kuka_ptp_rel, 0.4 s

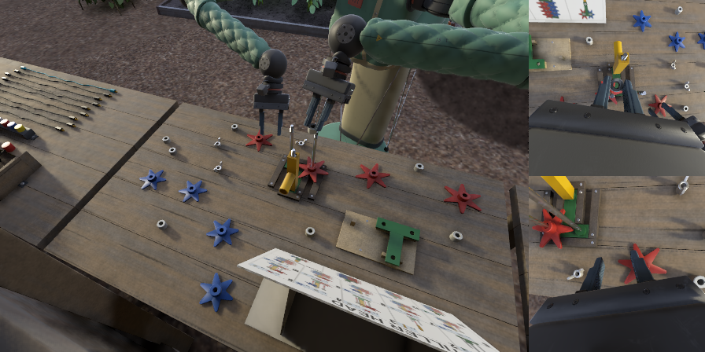R joints 89 34 -101 120 -126 60 -120, 709 47 63, 45 34 -83, 60 -80 0, 47. L joints 101 56 -96 126 63 -81 79, 730 231 218, 56 6 -83, 11 -99 0, 22. Torso joints 591. Camera 1178 543 698, -40 -47 -79, -71 70 -6

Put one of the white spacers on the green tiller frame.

R: PTP_REL {A1 0.47, A2 9.38, A3 -0.95, A4 0.80, A5 2.90, A6 -4.62, A7 -8.40}
L: PTP_REL {A1 -0.38, A2 -5.32, A3 0.52, A4 -1.01, A5 -0.14, A6 -1.91, A7 3.90}
L: GRIP(0.1)
SET_torso({t1 -1.4})
